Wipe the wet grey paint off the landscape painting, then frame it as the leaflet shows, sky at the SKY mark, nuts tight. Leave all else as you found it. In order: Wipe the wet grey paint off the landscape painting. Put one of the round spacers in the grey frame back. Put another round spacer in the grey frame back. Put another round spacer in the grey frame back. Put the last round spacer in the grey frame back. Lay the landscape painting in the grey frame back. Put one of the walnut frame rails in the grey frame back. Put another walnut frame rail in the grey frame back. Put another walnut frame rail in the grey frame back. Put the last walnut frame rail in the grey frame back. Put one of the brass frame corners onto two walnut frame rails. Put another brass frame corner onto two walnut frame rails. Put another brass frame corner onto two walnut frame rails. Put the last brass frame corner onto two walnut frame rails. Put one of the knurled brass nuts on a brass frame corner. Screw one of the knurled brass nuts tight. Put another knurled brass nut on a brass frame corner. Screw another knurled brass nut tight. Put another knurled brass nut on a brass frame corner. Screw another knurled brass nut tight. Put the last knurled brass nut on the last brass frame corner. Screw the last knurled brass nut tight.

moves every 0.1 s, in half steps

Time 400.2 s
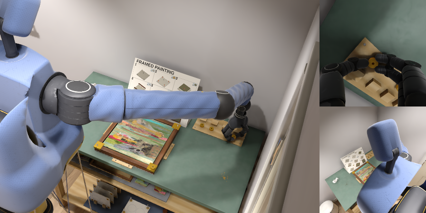C544 R631885586500600500403500474014t500479658i515515660m485515660e576746507

R466450494500480500500
R438448489500464500500
R410446485500446500500
R388446481499432502500
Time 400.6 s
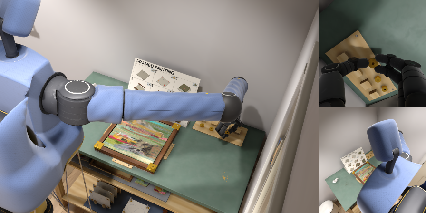C544 R620876584501600500413501451014t500479659i515515660m485515660e580738495

R378452480499426502500
R373466480499422502500e506472464
R369480479499420502500e504478472
R367488480499418504500
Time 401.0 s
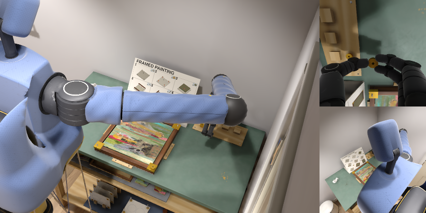C544 R591868579501600501458501409014t500479659i515515660m485515660e581731485

R369494479499420504500
R384498480499430502500
R406498484499444502500
R434498489499462502500
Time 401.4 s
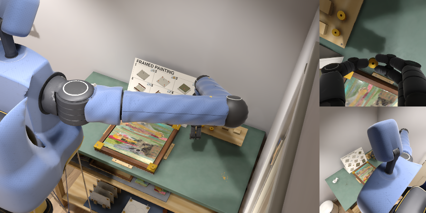C544 R569868575501600501503501400014t500479659i515515660m485515660e582729481

R453498494499472502500
R448498492499468502500e500494511
R430496488499458502500e500494513
R410494485499446502500
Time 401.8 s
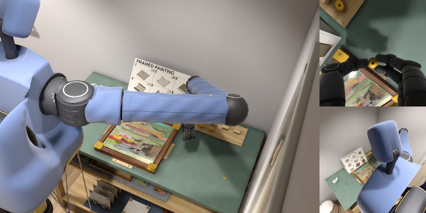C544 R558868573500600500529500404014t500479659i515515660m485515660e582729483

R398494483499440502500
R412498486500448500500
R434498489500462500500
R450498491499470502500
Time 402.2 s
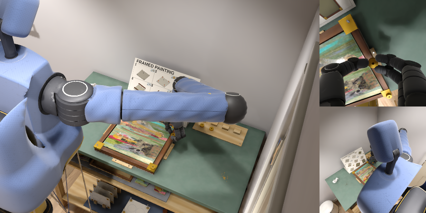C544 R541868571500600500560500420014t500479659i515515660m485515660e581729486

R448498490499470502500
R428498487499458502500
R406498484500444500500e495504537
R402496484500442500500e495500545
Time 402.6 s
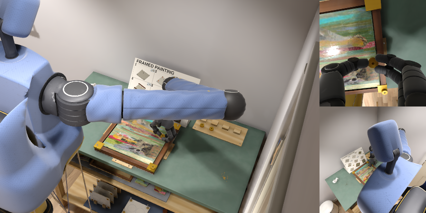C544 R526869568500600500583500444014t500479659i515515660m485515660e581730491

R413496488500448500500e494506540
R436498490499462502500e494508528
R453498490499472502500
R448496490500468500500
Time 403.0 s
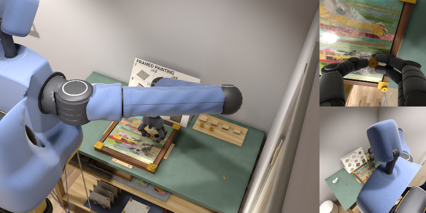C544 R513869566500600500595500469014t500479659i515515660m485515660e580731498

R428496487500458500500
R399496485500442500500
R379498482499428502500e481516584
R371498480499422502500
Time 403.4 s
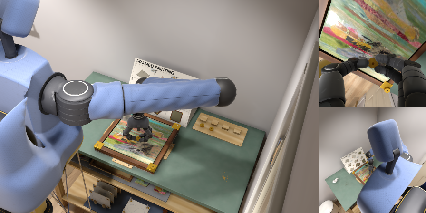C544 R492869562500600500599500513014t500479659i515515660m485515660e576734513

R372498478500422500500
R378498478500426500500
R388498481499432502500e449528607
R404500485499442502500e449524595
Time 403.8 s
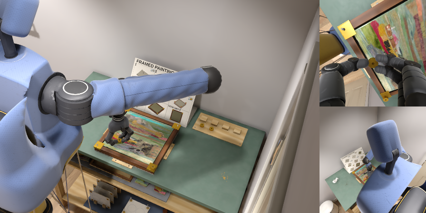C544 R468869558500600500579500561014t500479659i515515660m485515660e566740538

R414500486500450500500
R428500487500458500500i500496497m500498500
R441500487500464500500
R457502491499472502500
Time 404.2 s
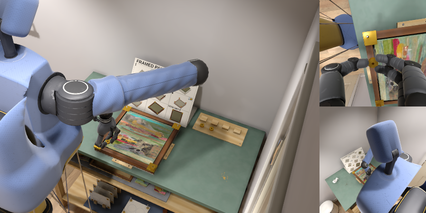C544 R454869555500600500558500582014t500479659i515515660m485515660e555745555

R467504492497480501500
R478510496500490500500
R487514500500496500500
R494512500500498500500
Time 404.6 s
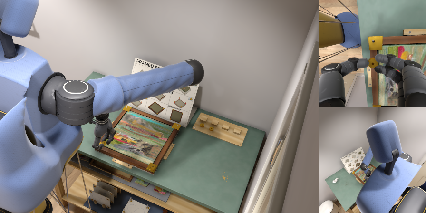C544 R451872555500600500552500586014t500479659i515515660m485515660e551748559

hold
hold
hold
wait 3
R483502507
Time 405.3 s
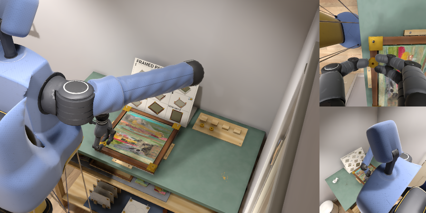C544 R451872555500600500551500586014t500479659i515515660m485515660e551749559

R467506516
R458510523
R458510523i500497499m500497498e466510537
R464510517
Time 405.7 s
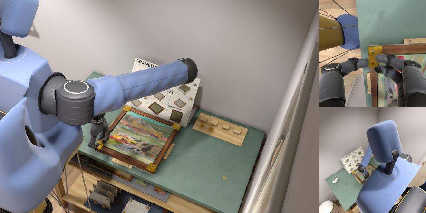C544 R443875559500600500551500586013t500479659i515515660m485515660e544752567

R474508512
R485512507
R490512503
R496510501
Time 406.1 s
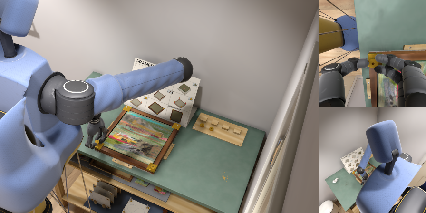C544 R440877561500600500551500586013t500479659i515515660m485515660e540754570

R497504501
R496502501
R494502498
hold
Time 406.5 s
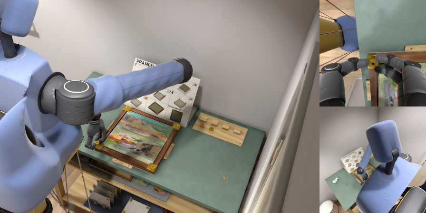C544 R440879561500600500551500586013t500479658i515515660m485515660e540755570

R499502497
hold
R498504499
hold
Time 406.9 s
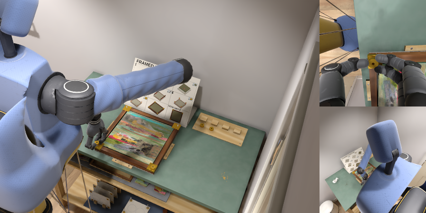C544 R440879561500600500551500586013t500479658i515515660m485515659e540755570

hold
hold
R499498497
R499494497
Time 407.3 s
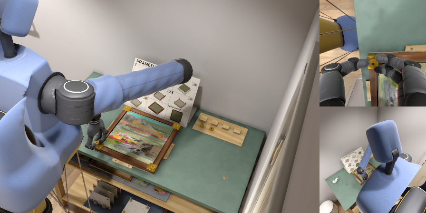C544 R440879561500600500551500586013t500479658i515515660m485515659e540755570

R499492496
R499490497
R496494499
R496498499
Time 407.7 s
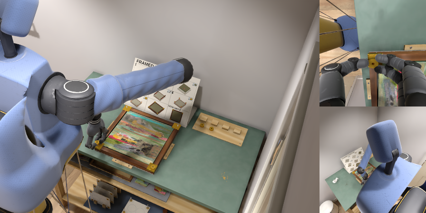C544 R440878561500600500551500586013t500479658i515515660m485515660e541755570

R496500499
R498500499
R496500499
R497500497
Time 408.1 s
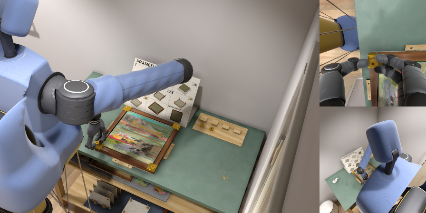C544 R440878561500600500551500586013t500479658i515515660m485515660e540755570

R499500497
hold
R499498502
R497500503
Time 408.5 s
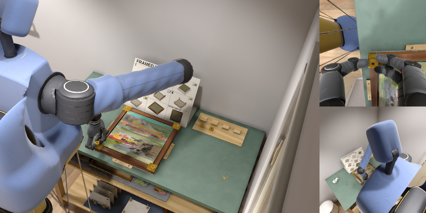C544 R440878560500600500551500586013t500479658i515515660m485515660e541755569

hold
R494500498
R495500496
hold
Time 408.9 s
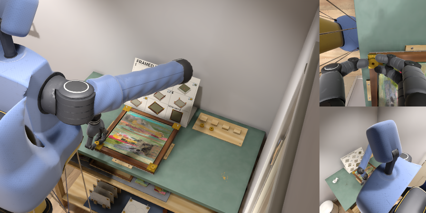C544 R440879561500600500551500586013t500479658i515515660m485515660e540756570

R499500497
R501500498
R500500500
R497498501
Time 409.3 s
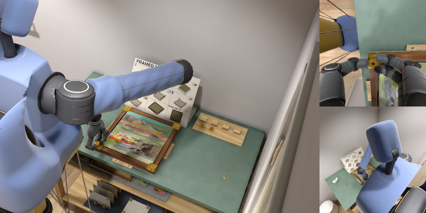C544 R440879560500600500551500586013t500479658i515515660m485515660e541756569

hold
hold
hold
hold
R498500499
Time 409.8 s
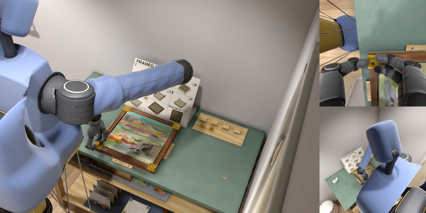C544 R440879561500600500551500586013t500479658i515515660m485515660e541756569

R496502499
hold
R496500499
hold
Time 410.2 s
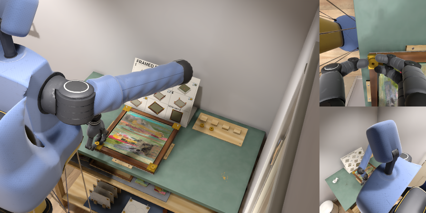C544 R440880561500600500551500586013t500479659i515515660m485515660e540757569

hold
R498498499
hold
hold
Rt500504497m500498500
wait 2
R498500499t500506496i500495498m500497498
R498502499500504500500t500508496i500494498m500496498
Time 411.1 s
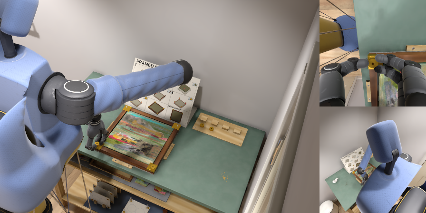C544 R440880561500600500551500586013t500479658i515515660m485514660e541757569

R496502499501520498500
R496500499501542498500t500508496i500494498m500495499
R496500501500568500500e506506489
R496500501500590500500
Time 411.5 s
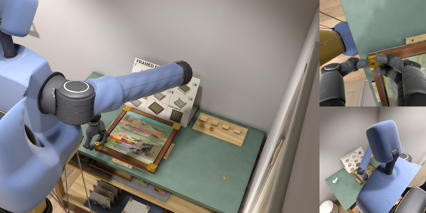C544 R440880561500600500573500568012t500479658i515514660m485514660e540758569

R496500501500600500500
R496500501500600500500
R495500502500600500500e507512486
R495500502500600500500
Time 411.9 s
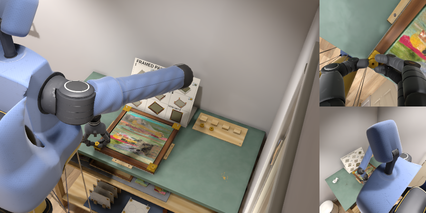C544 R440880561500600500600500503012t500480658i515514660m485514660e541761567

R495500502500598500500
R495500502500598500500
R494500504501600498500e503510492
R494500504501600498500
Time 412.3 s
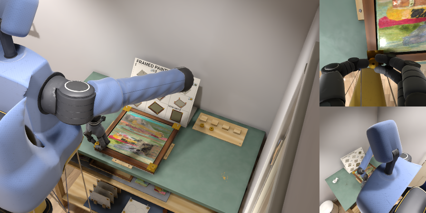C544 R440880561500600500578500437012t500480657i515514660m485514660e542763565

R494500504500600500500
R496500505500602500500t500507497m500494497
R497500503500604500500e505510485
R497500503501604498500
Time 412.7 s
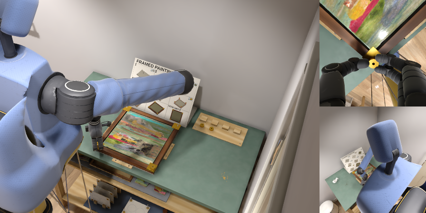C544 R440881561500600500517500401012t500480658i515515660m485515660e542766563

R497500503503602499500
R499500504503600499500
R499500504500600500500e508508484
R497500503500598500500e505492498
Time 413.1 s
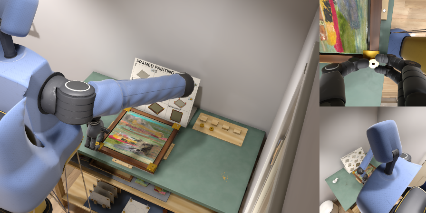C544 R440881561500600500447500415012t500481658i515515660m485515660e543768561

R499500502500596500500e500472511
R499500502501596498500
R499498502501598498500e508496494
R499500502500600500500
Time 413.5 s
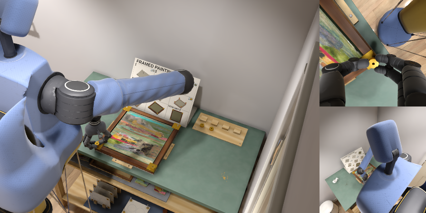C544 R440881561500600500405500469012t500480658i515515660m485515660e543766562

R499500502500600500500
R500498500501600498500e507512486
R498500499501598498500
R497500501500596500500e507508486
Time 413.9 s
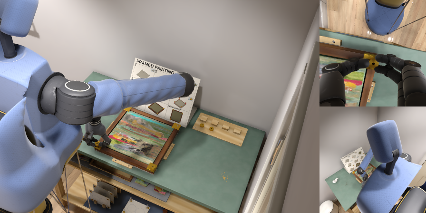C544 R440881561500600500408500538012t500480658i515515660m485515660e543768560

R498500499500596500500e505482504
R498498499501596498500e503470516
R498498499501596498500
R498500499500592500500t500504498i500495498m500496498e506492496
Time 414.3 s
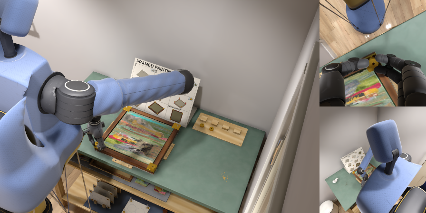C544 R440881561500600500453500588012t500480658i515515660m485514660e543766562

R498500499500576500500t500501500i500499500m500499500e502472513
R498498499500544500500t500499500i500501500m500501500e498468516
R499498497500498500500t500498500i500503500m500503500
R499498497500458500500t500497499i500504500m500504500
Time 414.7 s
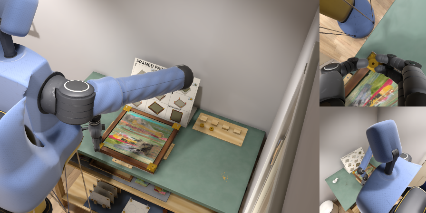C544 R440880561500600500482500598015t500478658i515516660m485516660e542761566

R499498497500428500500t500496500i500507500m500507500e504488501
R498498499500410500500i500506500m500507500
R498498499500404500500t500500501i500505500m500504500
R499496502498402499500i500501500e503482503
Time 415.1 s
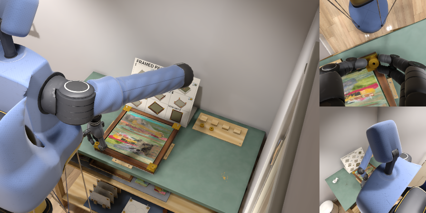C544 R440881561500600500430500572025t500475658i515523660m485523660e541759567

R499496502498402499500t500501500
R497498501500404500500e502480505
R498500499500406500500e508502490
R497498501500406500500
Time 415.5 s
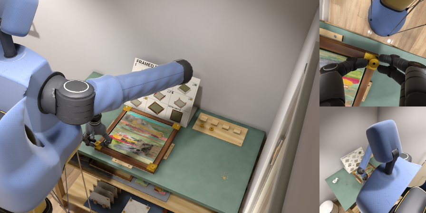C544 R441880561500600500400500509024t500476658i515523660m485523660e541757569

R497498501500404500500
R497496501500402500500
R496498501500402500500e500484506
R495498502500404500500
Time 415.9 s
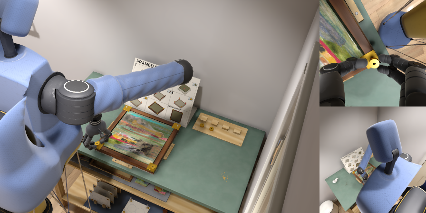C544 R441880562500600500418500443024t500476658i515523660m485523660e540756570

R495498502500402500500
R496496501500400500500e498484506
R494498498500398500500
R494498500500398500500
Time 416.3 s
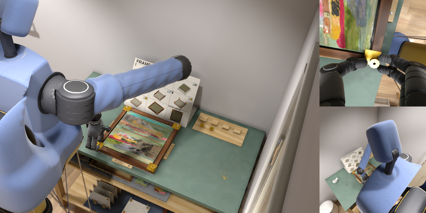C544 R440880562500600500477500403024t500476658i515523660m485523660e538753573

R496498501500398500500e497482508
R496496499500398500500
R494496498500398500500
R495498496500398500500e497482508
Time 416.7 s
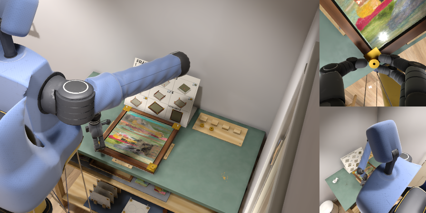C544 R439880562500600500548500412024t500476658i515523660m485523660e537750575

R497498497500398500500
R496498499500398500500
R495498496500400500500
R497498497500398500500e493482508
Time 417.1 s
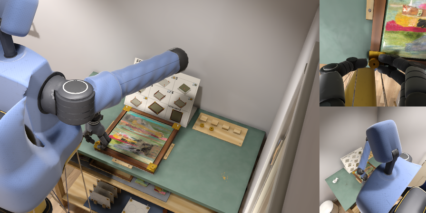C544 R439880562500600500595500468024t500476658i515523660m485523660e535747578

R497498497498400499500
R497498497498402499500
R499496497500402500500
R499496496500400500500e501480504
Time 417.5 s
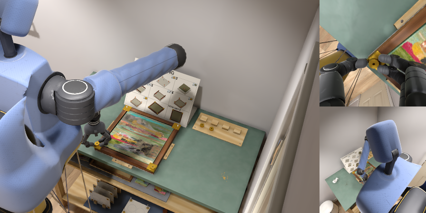C544 R439880561501600500592499538024t500476658i515523660m485523660e532743581

R499498496500402500500
R497498497500420500500e517512483
R498498499500442500500e536542458
R501504498500468500500
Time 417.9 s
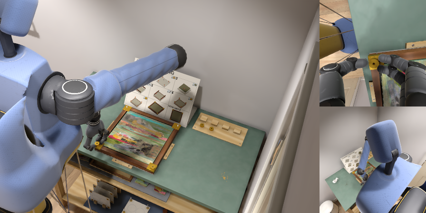C544 R439880561500600500556500583024t500476658i515523660m485523660e534745579

R500508500500488500500e516522478
hold
hold
hold
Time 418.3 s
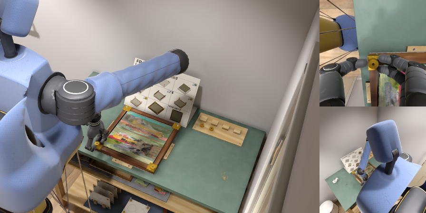C544 R440881561500600500551500586024t500476658i515523660m485522660e535748577

hold
R497492497t500504500i500496500m500496500
R497486497t500505500
R498486499i500495500m500495500
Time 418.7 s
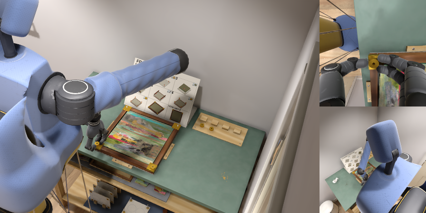C544 R440880560500600500551500586019t500479658i515520660m485520660e535747577

R498494499500504500500t500503500i500495500m500495500
R497498501500520500500t500498500i500495500m500495500
R496498501500542500500t500499500i500499500m500501500
R496498501500570500500t500502498i500499499m500499499
